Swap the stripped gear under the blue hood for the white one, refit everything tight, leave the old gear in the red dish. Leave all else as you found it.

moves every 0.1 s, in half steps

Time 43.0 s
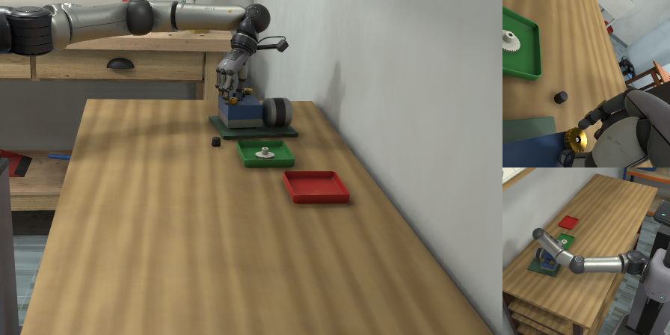C520 R492615688500600500440500420018t512518604i513560606m506537562r492534555e432575723

hold
Rt500504500i499493499
R498498499500498500500e498490499
R498498499500492500500t500504500e495482503
R498498501500484500500t500504500i501500500e486482511
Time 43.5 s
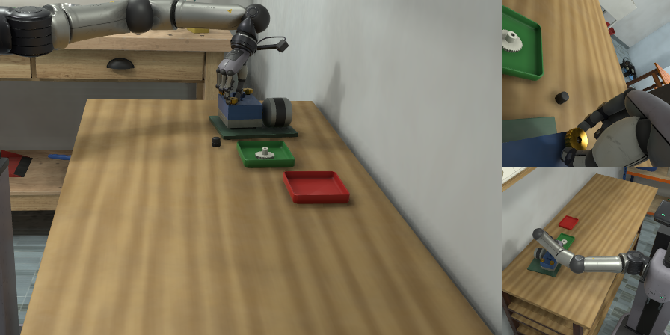C520 R492615688500600500442500419013t513521604i512556605m506537562r492534555e431573723

R498498501500464500500t500502499i501496499
R498498501500442500500t500507498i501491498m500500499r500500498
R498498501501410498500t501511497i502486496m500500497
R498498501501382498500r500500497e415482566
R498498501499364498500t500511497m500500497
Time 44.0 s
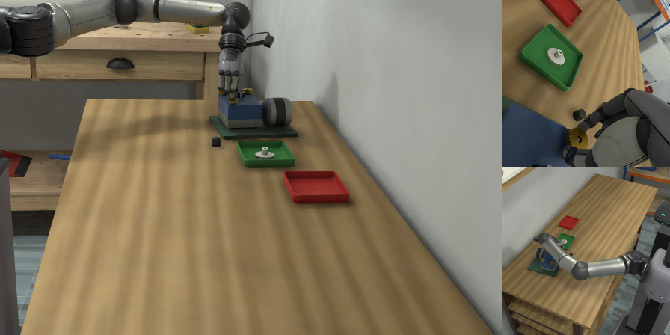C520 R492615688500600502498502400011t513523604i513555605m506537559r492534553e421570733

R498498501499360498500i502487496m500500497r500500498
R498498499499366498500r500500498
R498498499499372498500m500500497r500500498
R496496499497384497500e490340424
R496496499497396497500m500500498r500500498e509336381
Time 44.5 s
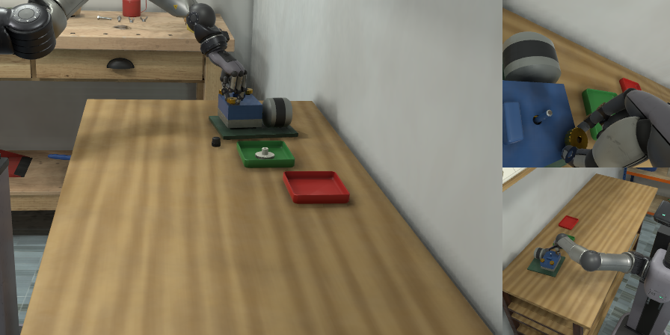C520 R492615689500600501582501442011t513523604i513555605m506537555r492534550e409546732

R496498499499404498500m500500498r500501498e523352346
R497498497500408500500e534374312
R497498497498408499500e535410300
R497500497498408499500m500501499r500501499e531450334
R496500499498400499500e531488399
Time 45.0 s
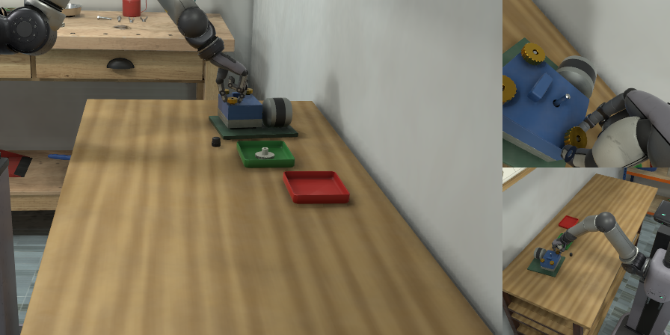C520 R492615689500600501600500508011t514523604i513555605m506538553r492535548e414521695

R498500499501382498500e540520470
R500498500501368498500e557548519
R500498500501360498500e572574545
R499498498499358498500e581596551
R499498498500356500500e582608539
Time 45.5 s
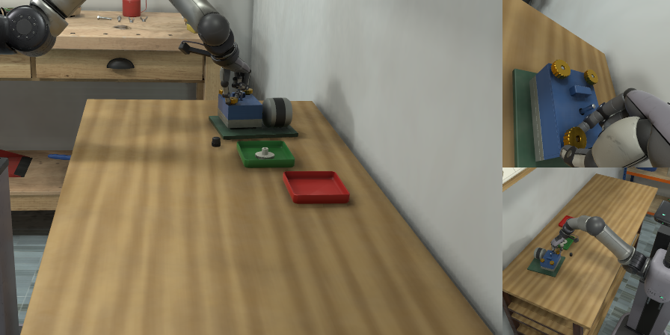C520 R493615689501600501547499588011t515522604i513554605m506538553r492536547e426531696

R497498497500356500500e577602509
R497498497499356502500
R497498497499358502500t497512497r500501499
R497498497498358501500
R497498497498384501500
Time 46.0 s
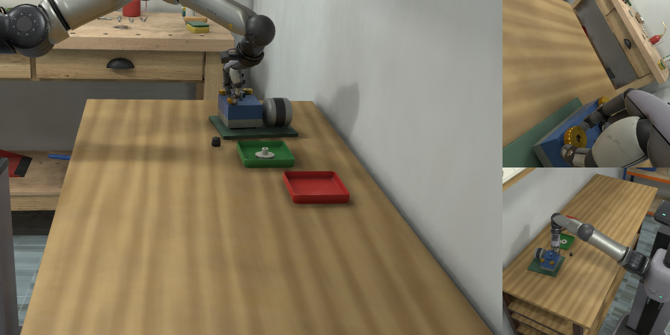C520 R492615689500600501445499584011t514523604i513555605m506538553r492536547e440549693

R499498498498430501500
R499498498499470502500
hold
hold
hold
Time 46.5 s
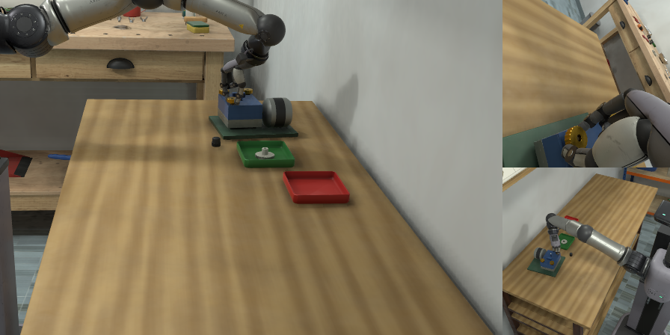C520 R492615689500600502429499570011t514524604i513555605m506538553r492536547e442554691

R498498499498506499500t499505499i501493498
R498498499498518501500t501500500i500499500
R498498499498556501500t500498500i500501500
R498498499498594501500t500497500i500502500
R498498499498624501500t500497500i500503500e464442529
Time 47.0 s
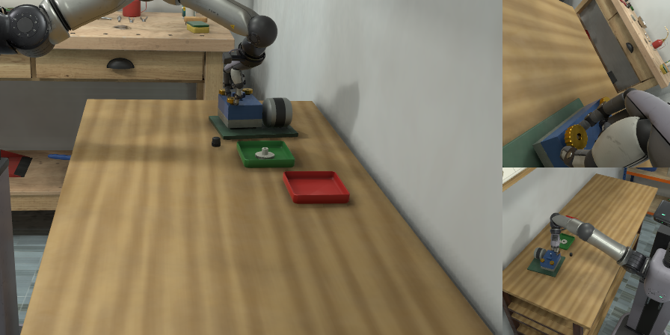C520 R493615689500600501460499592015t514521604i513558605m506538553r492536547e440549692

R496496499499634502500
R496496499499636502500t500499500m500499502r500499502
R496496499500634500500t499499500i500501500m500499505r500498505e443450556
R496498499500634500500t499499500r500498505
R496498499500634500500i500501500m499500505r500498505
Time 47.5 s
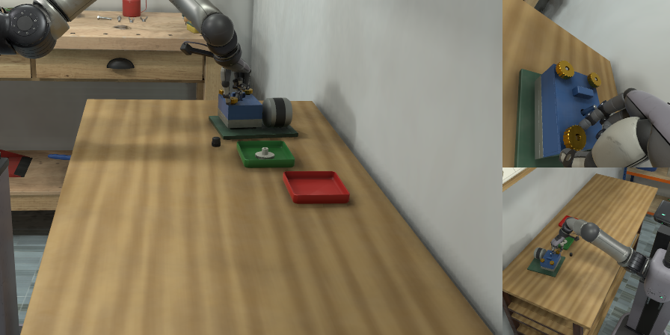C520 R493615688500600501558499581017t513519604i513560605m506537557r492534551e429537702

R498498501499634502500t499499501m499500505r500499504
R498498501499632502500r500500503e432498588
R498500501498628501500m500500502
R496500501498622499500m500500501r500500501
R498498499499614498500m500500501
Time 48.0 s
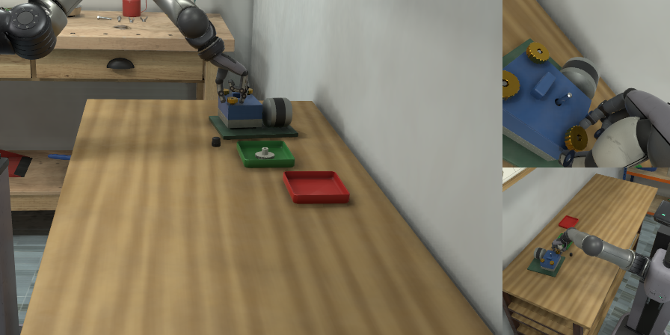C520 R492615689499600501600501497018t513518605i513561605m505536562r492534555e415536720

R500496500501604498500e461576587
R500496500501596498500
R499500502500598500500e483640583
R499500502500604500500
R498500499500612500500
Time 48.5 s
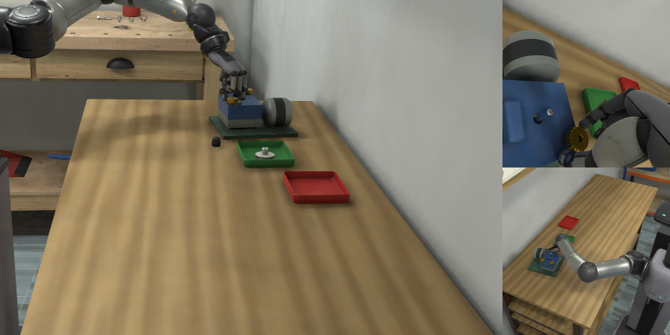C520 R492615689500600501571501429018t513518605i513561605m505536562r492534555e409559738

R499498498500622500500e539612503
R499498496500630500500
R499498496498636499500
R499498498498636499500e587528439
R496496499500636500500
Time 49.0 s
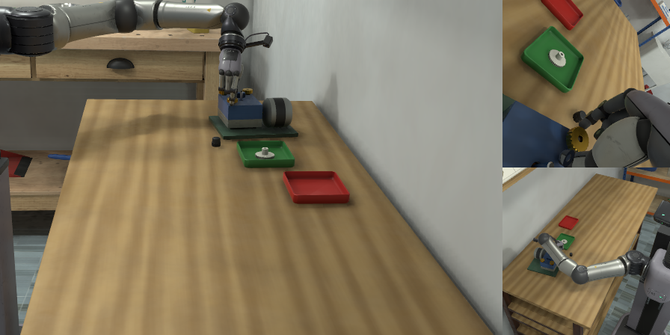C520 R492615689500600500480500402018t513518605i513561605m505536562r492534555e421576734

R496496499500618500500
R496496499502578501500
hold
hold
R498500501
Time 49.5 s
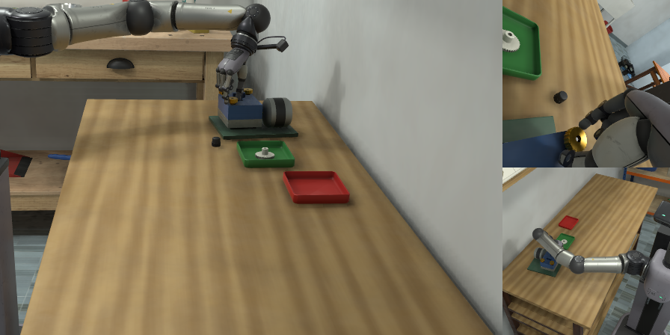C520 R492615689500600500440500420018t513518605i513561605m505536562r492534555e432575723

hold
Rt500507500i500495500
R498498499500498500500e502492499
R498498499500496500500i500495500e496486501
R498498499500490500500t500503499i500498499e494484505
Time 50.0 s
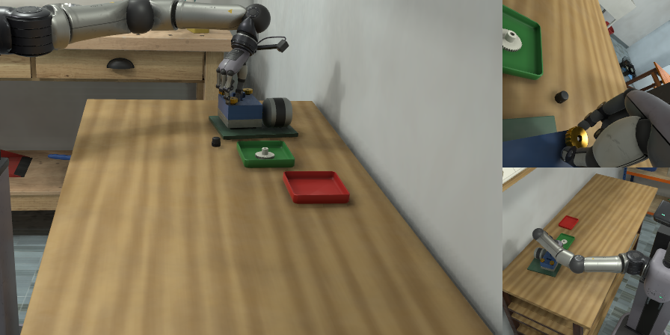C520 R492615689500600500441500419012t513522605i513557606m505536562r492534555e432574723

R496498499501480498500t501507498i501493498m500500499r500500499e487488515
R498498499501458498500t501512496i502489497m500500497r500500497
R498498499501432498500t501514496i502488497
R498498499498400499500m500500497
R498498499498376499500i501488497m500500497r500500498e414476564
